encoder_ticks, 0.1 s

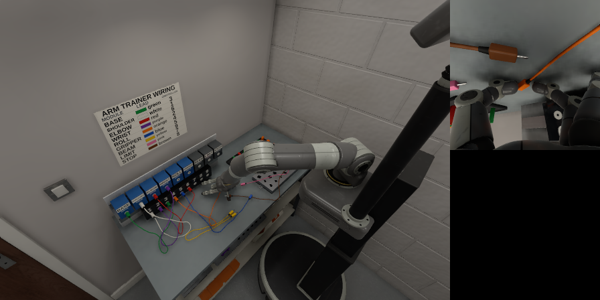R joints -62 74 -32 103 -31 -2 29, 593 216 7, 47 -20 -86, 52 85 9, 25, tips 0 -25 156, 30 125 157, 0 23 160, -30 124 157. Torso joints 965. Base. Camera -53 759 1084, 56 -49 -67, -68 -74 -2
1343,2887,1685,3215,1691,2030,2379,25,0,-25,156,30,125,157,0,23,160,-30,124,157,965,0,0,2048

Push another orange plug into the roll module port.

1342,2893,1685,3211,1695,2025,2382,25,0,-25,158,30,125,157,0,23,160,-30,124,157,965,0,0,2048
